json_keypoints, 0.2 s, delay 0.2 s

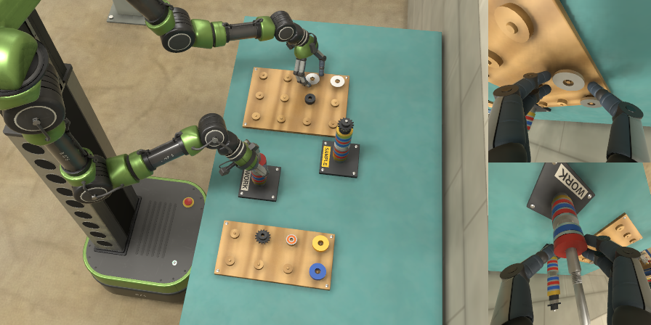R 499 -15 137, 26 40 -88, -70 70 12, 37, tips 0 -27 144, 12 28 146, -12 26 146. L 623 393 22, 30 -38 -87, 64 76 -12, 55, tips 0 37 146, 12 -36 147, -12 -36 147. Base. Camera 672 -815 1604, -13 47 -87, 99 16 -6
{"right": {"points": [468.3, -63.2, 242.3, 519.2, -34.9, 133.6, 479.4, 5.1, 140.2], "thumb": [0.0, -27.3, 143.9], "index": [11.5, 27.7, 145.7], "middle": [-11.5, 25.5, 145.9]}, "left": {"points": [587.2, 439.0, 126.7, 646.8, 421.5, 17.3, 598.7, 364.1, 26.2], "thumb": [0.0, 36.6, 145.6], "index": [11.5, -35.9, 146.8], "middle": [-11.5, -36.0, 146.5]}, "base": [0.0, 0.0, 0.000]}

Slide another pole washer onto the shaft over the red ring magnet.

{"right": {"points": [467.9, -63.7, 240.7, 518.9, -35.9, 131.8, 478.5, 4.7, 138.5], "thumb": [0.0, -28.3, 143.9], "index": [11.5, 28.9, 145.7], "middle": [-11.5, 26.7, 145.9]}, "left": {"points": [587.6, 439.1, 125.3, 638.9, 412.2, 17.2, 606.5, 373.4, 23.4], "thumb": [0.0, 24.4, 145.6], "index": [11.5, -22.8, 146.8], "middle": [-11.5, -23.0, 146.6]}, "base": [0.1, 0.1, 0.000]}
